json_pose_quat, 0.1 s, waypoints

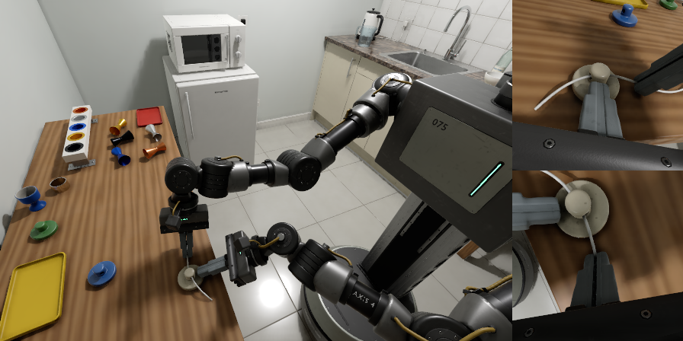R 749 -147 19, 15 39 -91, 98 -19 8, 1. L 724 -78 26, 89 -21 -40, -23 -97 0, 0. Camera 746 205 595, -34 -66 -67, -91 41 5
{"right": {"position": [0.749, -0.147, 0.019], "rotation": [0.103, -0.750, -0.627, -0.184], "gripper": 0.001}, "left": {"position": [0.724, -0.078, 0.026], "rotation": [0.063, 0.832, -0.096, 0.543], "gripper": 0.000}}

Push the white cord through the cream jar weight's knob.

{"right": {"position": [0.756, -0.130, 0.019], "rotation": [0.108, -0.679, -0.692, -0.220], "gripper": 0.000}, "left": {"position": [0.725, -0.078, 0.022], "rotation": [0.063, 0.833, -0.098, 0.540]}}
